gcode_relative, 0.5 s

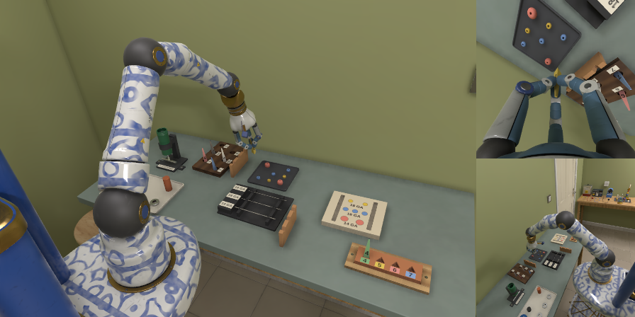R 629 16 950, 24 -12 -96, -8 99 -14, 0, tips 0 -6 146, 8 5 146, -8 5 146. Base. Camera -256 -523 1589, 69 47 -56, 51 -86 -10

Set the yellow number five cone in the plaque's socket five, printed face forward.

G91 G1 X-48.9 Y-109.0 Z0.8 A0.2 B1.0 C-21.3 S0.0
